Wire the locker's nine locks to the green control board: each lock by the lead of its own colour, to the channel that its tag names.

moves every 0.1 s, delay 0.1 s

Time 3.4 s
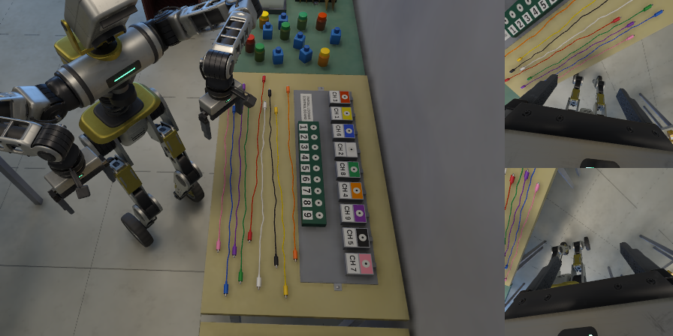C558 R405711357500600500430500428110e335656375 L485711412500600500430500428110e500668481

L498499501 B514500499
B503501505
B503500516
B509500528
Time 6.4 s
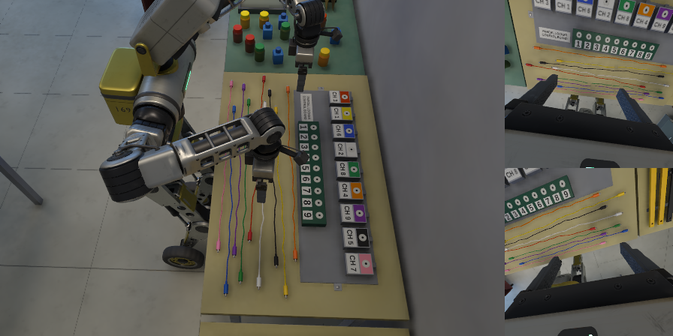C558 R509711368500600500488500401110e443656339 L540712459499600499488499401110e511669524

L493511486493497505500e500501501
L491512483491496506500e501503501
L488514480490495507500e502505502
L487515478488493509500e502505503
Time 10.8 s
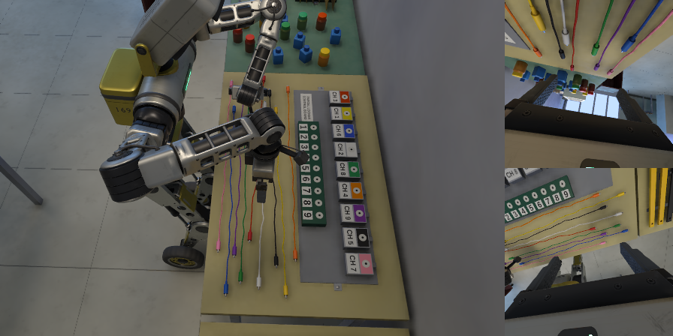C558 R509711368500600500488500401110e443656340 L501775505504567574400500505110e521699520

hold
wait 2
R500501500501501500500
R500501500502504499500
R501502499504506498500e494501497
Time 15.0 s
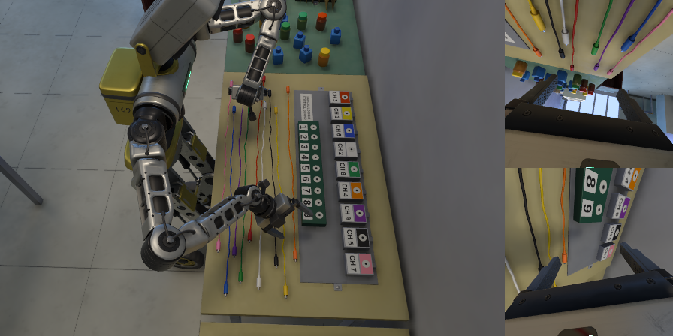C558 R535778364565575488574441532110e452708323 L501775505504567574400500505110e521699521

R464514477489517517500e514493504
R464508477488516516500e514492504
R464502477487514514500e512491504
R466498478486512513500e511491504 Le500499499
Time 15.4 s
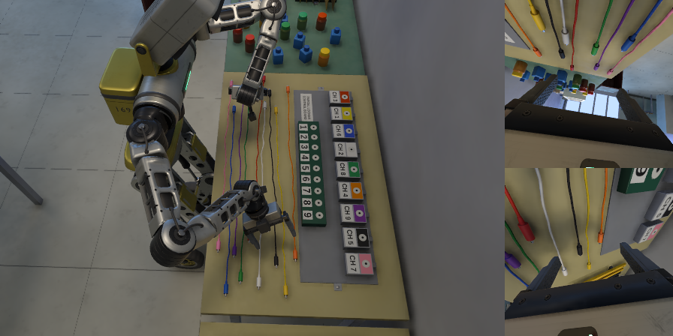C558 R518784354537585462593467516110e458705325 L501775505504567574400500505110e521699521

R469495479487511512500e510491504
R472492480487510510500e508493504
R475489482488509509500e508491504
R478489485489508508500e507494504
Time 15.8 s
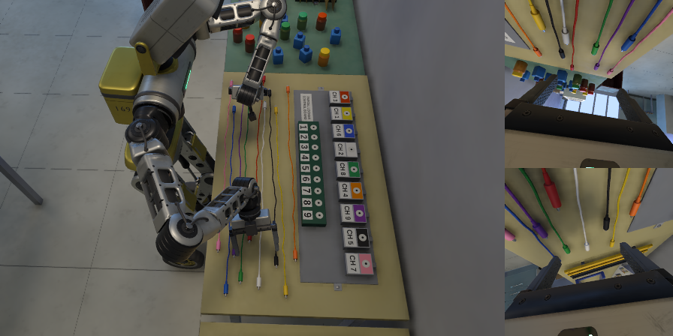C558 R504782345514580442599486504110e461701326 L501775505504567574400500505110e521699521

R482489487490506506500e505495503
R485490489491505505500e505496503
R488491491493504504500e505494503
R491493494495503503500
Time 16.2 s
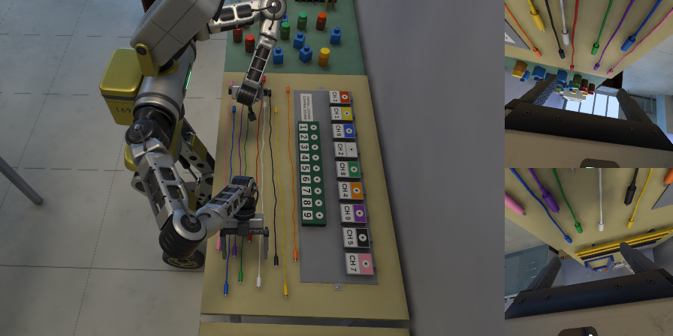C558 R495777340500571430600497496110e463699327 L501775505504567574400500505110e521699521

R495495497497502502500
R498498498
hold
hold
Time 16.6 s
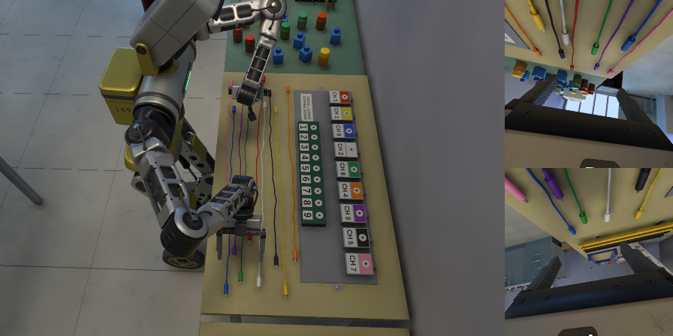C558 R493775338495567426600500493110e464697328 L501775505504567574400500505110e521699521

hold
R500508500499500500460e504506501 L500507500500499499460
R500517500499500500460e504514500 L500516500500499499460
R500526501500500500460e505523501 L500526500501500500460
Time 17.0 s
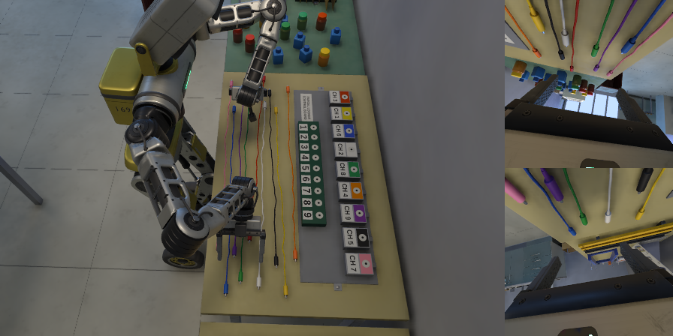C558 R493777338495567426600500493096e465698328 L501777505504567574400501504092e521700520

R500530501500500500460 L500531499500500500460
R500526500500500500460e503521502 L500526499500500500462
R500518500e501517502 L500518500
R499509500e500508501 L500509500
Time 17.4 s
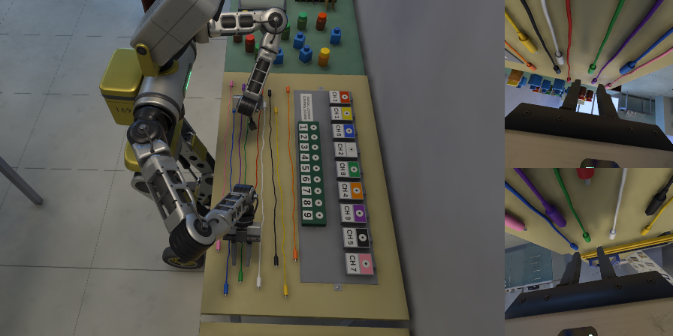C558 R493788338495566425600500493030e467708329 L501788505503567575400500504030e522708517

R500503500
hold
R500500500
R500500499500500500491 L500500501500500500491
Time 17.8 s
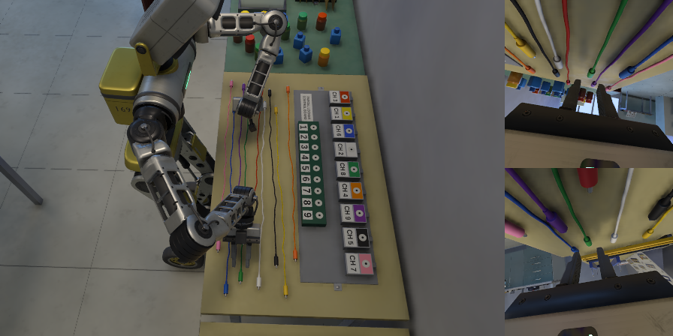C558 R493790338495567426600500493030e467710329 L501790505504567575400500504030e522710516

R500502495500499500500e493502496 L499502506
R500504489e488506495 L499505510
R499508488500499500500e489505495 L499508511
R500511490500498500500e493507498 L499510509
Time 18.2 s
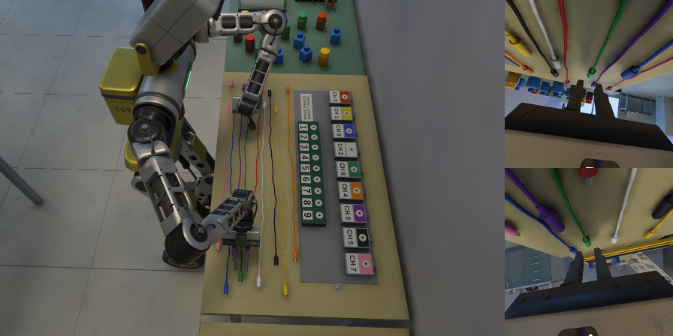C558 R493791335495567425600500493021e464711328 L501791507504566575400500504021e521710518

R501512493e495509499 L500512506
R500512496e498508500 L500512504
R499510498e501505501 L500510502
R500507500e501504501 L500507501
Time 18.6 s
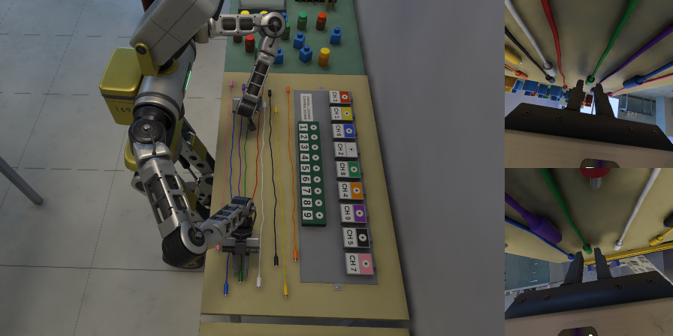C558 R492797332496566425600500495021e462714327 L501797510503566575400500504021e521713519

R500504500 L500504500
hold
R500500500
R500500500500500501479 L500501500499500500479
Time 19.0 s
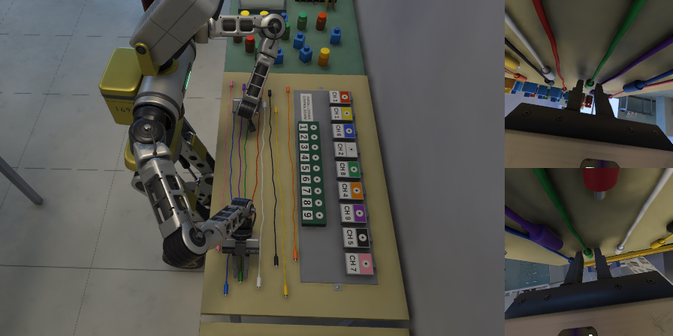C558 R492798332497566425600500495021e462715328 L501798510503566575400500504021e521714519

hold
R500500500500500500500
hold
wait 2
R501489502503501500500 L501490499497499500500
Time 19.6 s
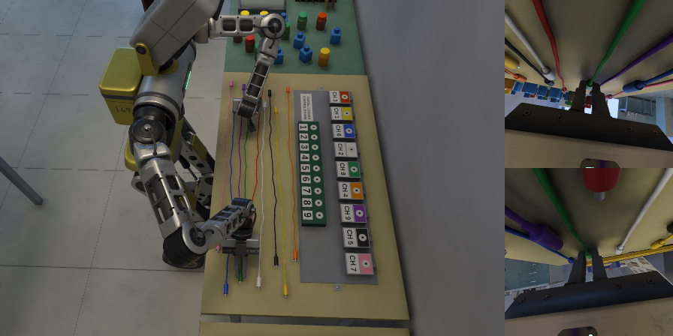C558 R492798332496567425600500495012e463715328 L501798510503567574400500504012e521714519

R502476503507502500500 L502477497493498500500
R504463504511503499500 L504464495489497500500
R506455505513505499500 L507455493487495500500
R509452506514507499500 L512452492486493500500
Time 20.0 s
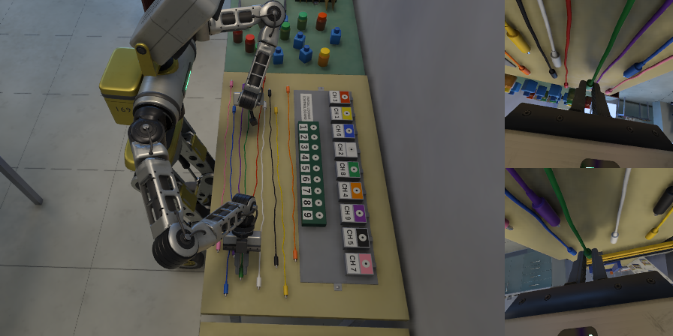C558 R493789333495574433600500493012e455710324 L502789509501574567400500502012e520705527

R513453507515508499500 L516453491485492499500
R516455507515509498500 L520455489485491499500
R518457507514511497500 L523456489486490499500
R521460507514512497500 L527459488487489498500
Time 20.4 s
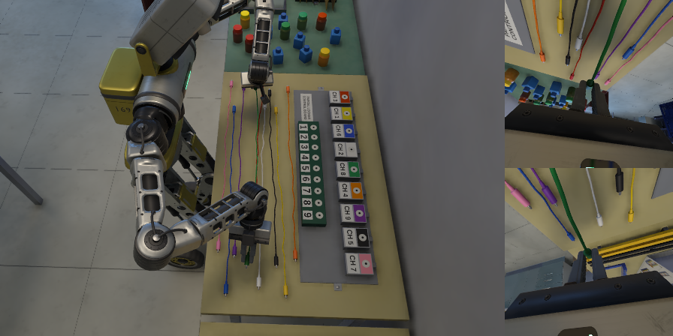C558 R499768336491587452598500481012e446704322 L508768505495587549400500490012e511690543

R523463508513512497500 L529463487487488497500e485485514
R523466509512513496500e512487504 L530466486487488496500e489487508
R524469509512513495500 L531468486488488496500e493490504
R525471509511514495500 L533471486489487496500
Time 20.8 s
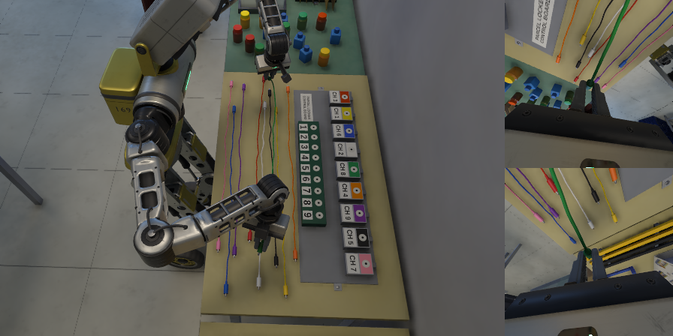C558 R508751339489595472593500463012e450699323 L521751499492595529404500473012e504683550

R526474509511514495500 L534474484489487495500
R527477510510514494500 L534477483490487495500
R527478510509514493500 L534478483490486494500
R527480511509515493500 L535481483490486494500
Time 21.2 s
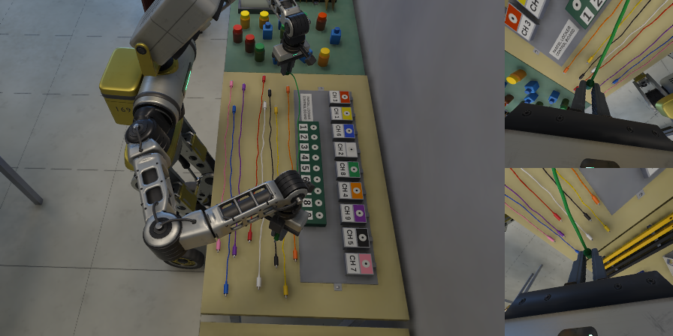C558 R520739343493599490583500444012e456695325 L535739491494599511411500454012e504681549

R528483512508515493500 L536483482491486493500e506494488
R528486512507515493500 L536485480492486493500e507493485
R527487513507515492500 L536486479492486493500e509496484
R527489514507515492500 L535489479493486492500e510498483
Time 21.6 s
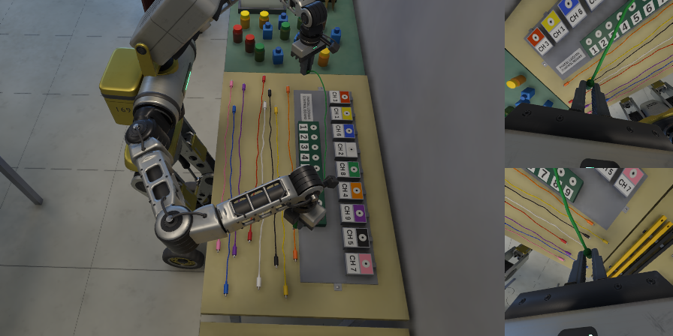C558 R532732348503600503568500427012e463693328 L551731483502600496423500436012e507679543

R527491515506515492500 L535492478493486492500e510498482
R526494516506515491500 L535495476493486491500e510498480
R526497518505515490500 L535497474494485491500
R525500519505515491500 L534500473495485491500
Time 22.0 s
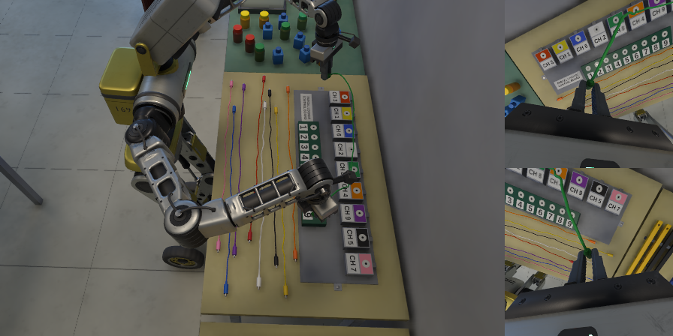C558 R544727354517598510549500413012e467691330 L566727473515598487438499421012e511678535

R524502521505515490500 L534502471495486490500
R522506523504515490500e505500503 L533507469495486490500
R521510525503515490500 L532511467496486489500
R519516528502515489500 L529517464496487489500
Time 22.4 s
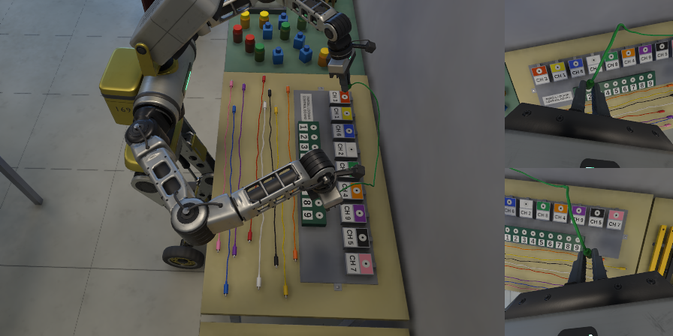C558 R555729363534594510528500404012e471692332 L580728459531594485457499410012e516679522

R515523530502514488500 L526523462496487489500e508509462
R510529530502512489500 L521529463497489488500
R506533530502510490500 L516533464498491488500
R501538528501508490500 L511539467498492490500
